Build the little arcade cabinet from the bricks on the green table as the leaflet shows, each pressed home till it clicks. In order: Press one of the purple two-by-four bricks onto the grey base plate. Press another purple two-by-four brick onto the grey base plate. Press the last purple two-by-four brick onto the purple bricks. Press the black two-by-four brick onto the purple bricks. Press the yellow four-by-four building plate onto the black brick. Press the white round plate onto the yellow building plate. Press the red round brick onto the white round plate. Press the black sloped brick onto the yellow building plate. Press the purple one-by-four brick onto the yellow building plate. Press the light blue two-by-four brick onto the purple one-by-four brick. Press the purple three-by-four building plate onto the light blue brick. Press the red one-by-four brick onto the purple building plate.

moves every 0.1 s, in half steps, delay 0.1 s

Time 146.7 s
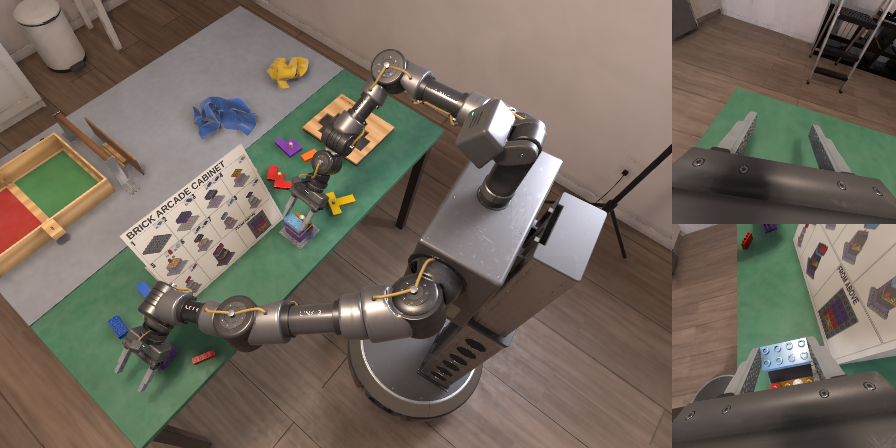C561 R476803416452570447425499566063e548717487 L374807300452555431418500557073e456740317

R497504495
R501510496
R502518500502500498500e502520500
R504528501503500494500e500526498
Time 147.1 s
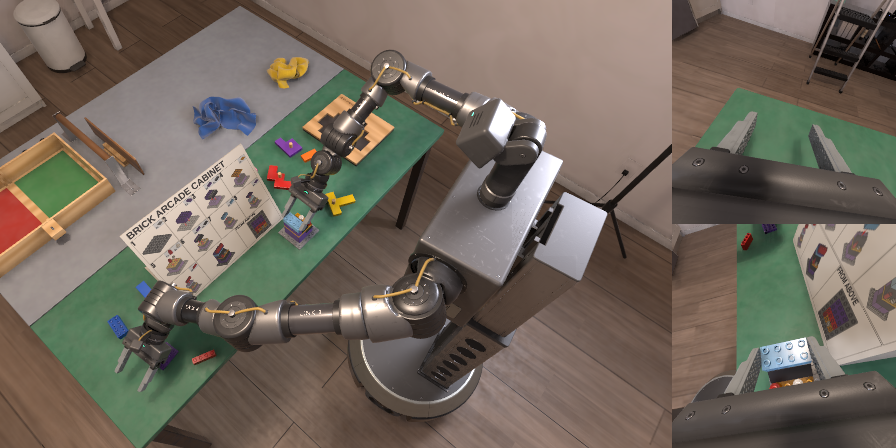C561 R476803416452570447425499566063e547717487 L374807300452555431418500557073e456740317

R504536501e497526493
R504534501503500494500e493520491 L498502500
Re493514491 L498502502
hold
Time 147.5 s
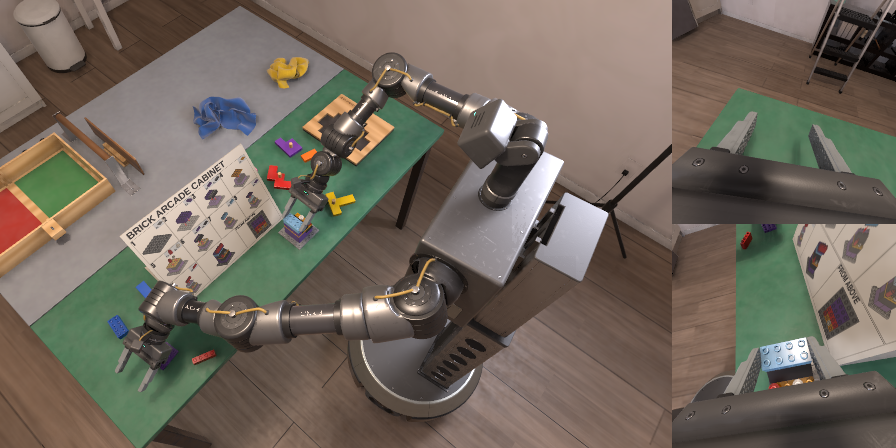C561 R476804416452570447425499566063e548720487 L374807300452554431418500557073e456740317

R506530503
R506528503
R504514501503500496500
R504500501500500498510
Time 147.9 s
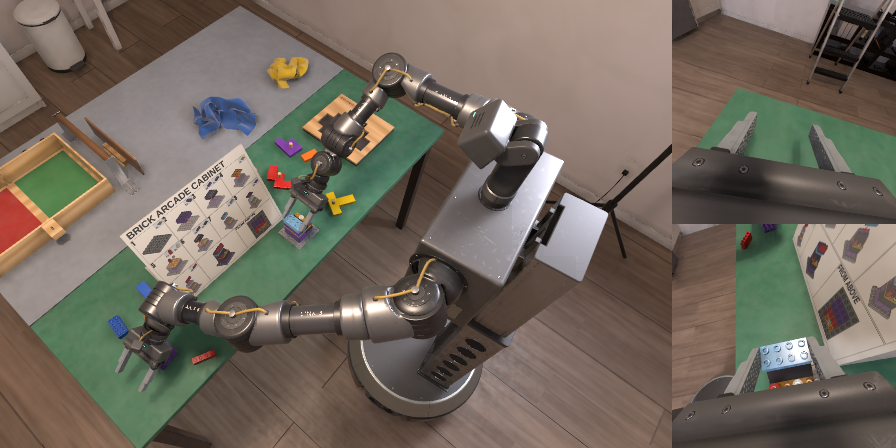C561 R476804416452570447425499566063e548720487 L374807300452555431418500557073e456740317

R504498501
R502496500
hold
hold
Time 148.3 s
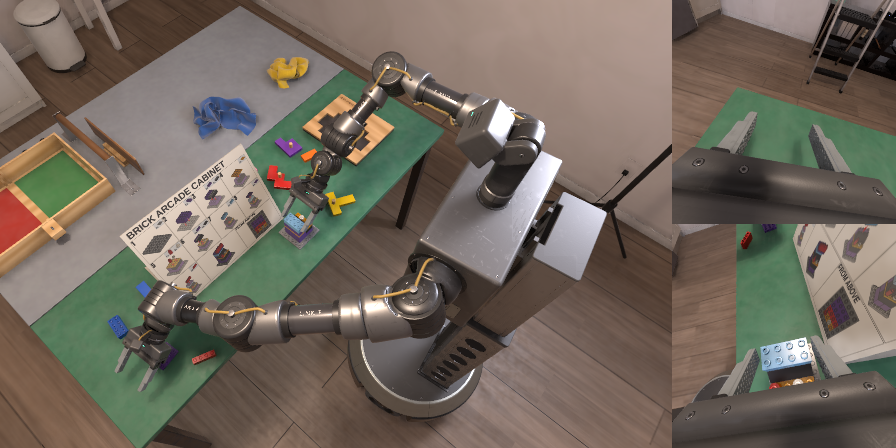C561 R476804416453570447425500566073e548720488 L374807300452555431418500557073e455740317

hold
hold
R502492502 L505502507
R505482507 L512504516
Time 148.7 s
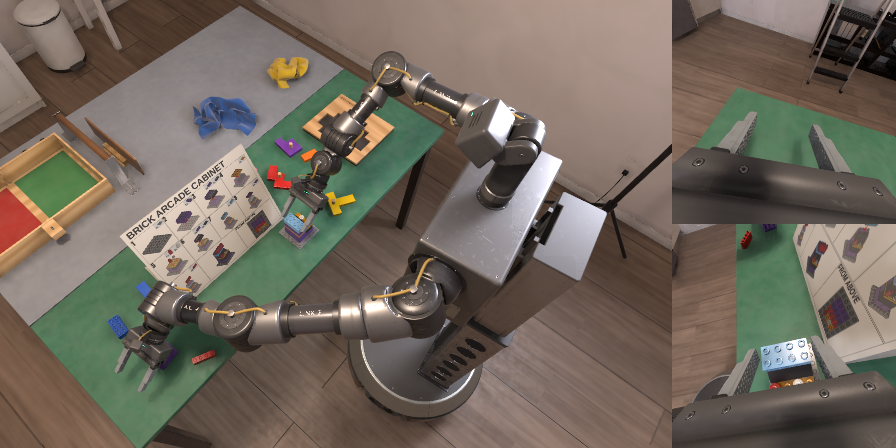C561 R476804416453570447425500566073e548720488 L374807300452555431418500557073e456740317

R512474516 L519506530
R519474530 L526508537500500500495
R531482548 L531512546
R543492562 L534514550
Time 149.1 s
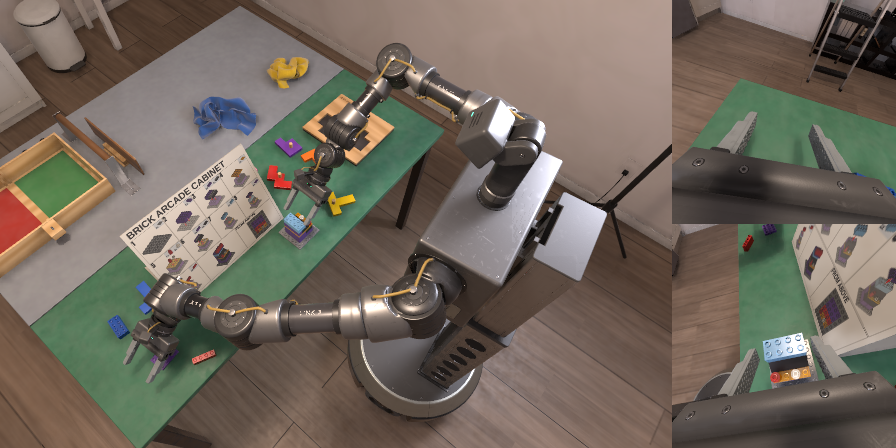C561 R479799420453570447425500566073e551716491 L378809307452555431418500557068e456741319

R549502573 L534514550
R554510580 L529512543
R554516580 L521512532
R552518577e571522546 L515512519
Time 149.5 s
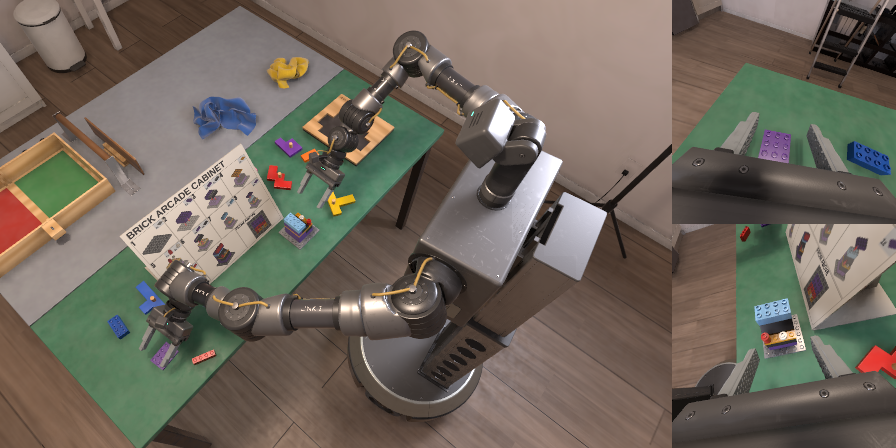C561 R490799436452570447425500566073e564714502 L385812317452555431418500557068e457744324

R549518571e568520540 L509510510
R543514562e556506529 L503506505
R533510548
R523510534
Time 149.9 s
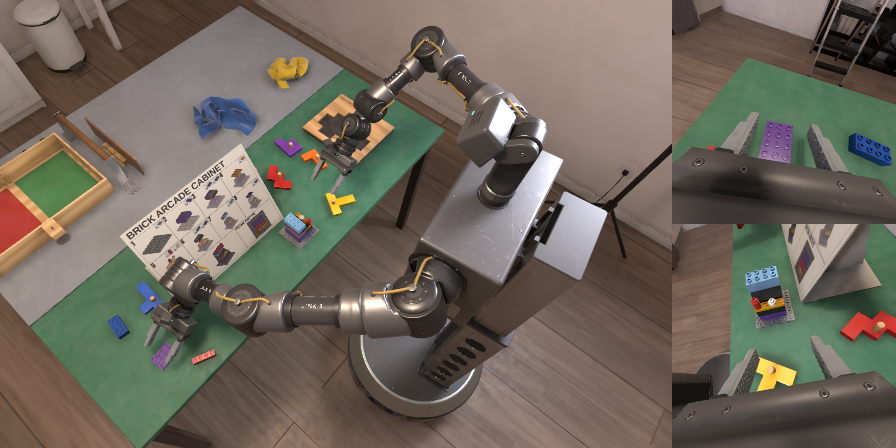C561 R500803451453570447425500566073e578717510 L386814319452555431418500557068e458745326

R513506520
R506502511e517510507
R503500505e510508504
hold
